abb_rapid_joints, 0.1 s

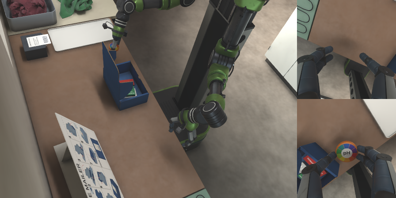R joints -2 -13 110 27 -69 121, 436 -179 118, 8 -11 -99, -59 -81 4, 47, tips 0 -32 145, 12 33 147, -12 31 147. L joints 48 0 106 43 -112 73, 396 450 176, 17 6 -98, 35 -94 0, 66, tips 0 42 146, 12 -41 147, -12 -41 147. Torso joints 772. Base. Camera 885 843 1223, -35 -47 -81, -90 42 14
T_ROB_R: MoveAbsJ [-1.9,-13.4,110.0,26.6,-68.7,121.4], vmax, fine, tool0;
T_ROB_R: g_MoveTo 47.0;
T_ROB_R: Set_thumb [0.0,-32.3,144.7];
T_ROB_R: Set_index [11.5,33.0,146.6];
T_ROB_R: Set_middle [-11.5,30.7,146.5];
T_ROB_L: MoveAbsJ [48.0,0.2,105.8,43.1,-112.3,73.2], vmax, fine, tool0;
T_ROB_L: g_MoveTo 65.6;
T_ROB_L: Set_thumb [0.0,41.8,145.5];
T_ROB_L: Set_index [11.5,-40.9,146.6];
T_ROB_L: Set_middle [-11.5,-40.9,146.8];
Set_torso [771.5];
Set_base [0.0,0.0,0.0];

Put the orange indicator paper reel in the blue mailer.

T_ROB_R: MoveAbsJ [-12.9,-14.1,111.7,29.9,-68.8,122.6], vmax, fine, tool0;
T_ROB_R: g_MoveTo 32.4;
T_ROB_R: Set_thumb [0.0,-20.3,142.5];
T_ROB_R: Set_index [11.5,22.0,144.6];
T_ROB_R: Set_middle [-11.5,19.8,144.5];
T_ROB_L: MoveAbsJ [48.0,0.2,105.7,43.1,-112.2,73.2], vmax, fine, tool0;
T_ROB_L: Set_thumb [0.0,41.9,145.5];
T_ROB_L: Set_index [11.5,-41.2,146.6];
T_ROB_L: Set_middle [-11.5,-41.3,146.8];
Set_base [-0.1,0.0,0.0];
